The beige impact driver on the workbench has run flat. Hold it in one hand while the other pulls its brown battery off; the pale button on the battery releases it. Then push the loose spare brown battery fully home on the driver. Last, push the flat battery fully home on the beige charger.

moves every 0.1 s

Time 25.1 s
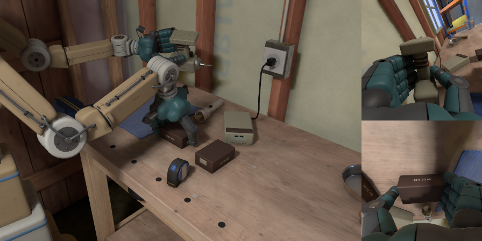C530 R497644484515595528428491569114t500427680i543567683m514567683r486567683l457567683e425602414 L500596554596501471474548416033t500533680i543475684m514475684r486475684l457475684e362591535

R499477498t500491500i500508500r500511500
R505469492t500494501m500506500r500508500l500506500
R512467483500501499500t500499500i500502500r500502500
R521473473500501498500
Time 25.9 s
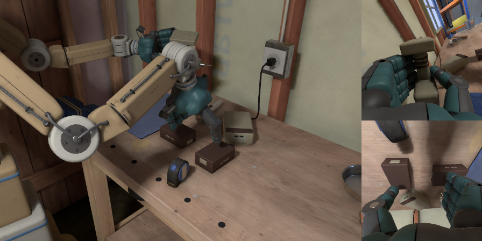C530 R515627462521593529429495570126t500422680i543574683m514574683r486574683l457574683e439592395 L500596554596501471474549416033t500533680i543475684m514475684r486475684l457475684e362591535

R529493463500501496500
R523499471500501497500
R515505480500501498500
R507504490
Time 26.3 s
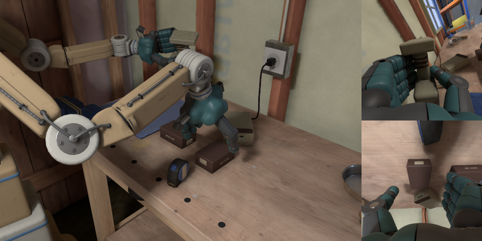C530 R525628451524593529430496571126t500422680i543574683m514574683r486574683l457574683e443587385 L500596554596501471474549416033t500533680i543475684m514475684r486475684l457475684e361591535

R500499497
R498497500
hold
R498501500500500499500t500504500i500496500m500496500r500496500l500496500
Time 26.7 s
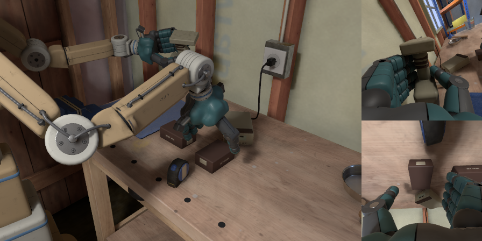C530 R525628451525593528430497571126t500423680i543574683m514574683r486574683l457574683e443587384 L500596554596501471474549416033t500533680i543475684m514475684r486475684l457475684e361591535

R499516500t500510500i500491500m500491500r500491500l500491500
R500530500500500498500t500513500i500487500m500487500r500487500l500487500
R499532500t500513500i500487500m500487500r500487500l500487500
R498525500t500513500i500487500m500487500r500487500l500487500
